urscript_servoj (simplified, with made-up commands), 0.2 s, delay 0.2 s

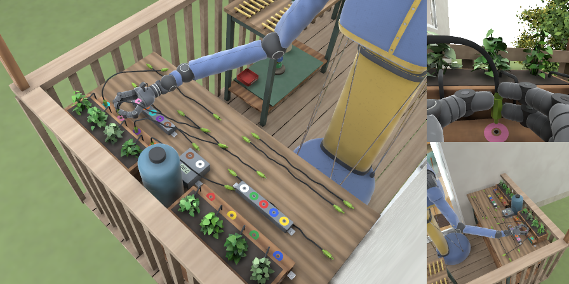R joints 11 18 26 68 -21 7 99, 915 -705 933, 99 -15 -3, -15 -99 -1, 6, tips 0 -16 158, 15 9 160, -15 15 160. Torso joints 942. Base. Camera 1377 342 2195, -41 -41 -81, -70 71 0
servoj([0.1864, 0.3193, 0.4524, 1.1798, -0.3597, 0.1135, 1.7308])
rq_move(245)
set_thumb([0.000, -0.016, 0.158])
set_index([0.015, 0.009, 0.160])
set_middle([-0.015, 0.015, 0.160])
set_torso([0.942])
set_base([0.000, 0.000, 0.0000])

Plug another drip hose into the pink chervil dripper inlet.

servoj([0.1873, 0.3239, 0.4516, 1.1457, -0.3694, 0.1518, 1.7240])
rq_move(255)
set_thumb([0.000, 0.000, 0.148])
set_index([0.015, -0.006, 0.151])
set_middle([-0.015, 0.000, 0.152])
set_base([0.000, 0.000, 0.0003])
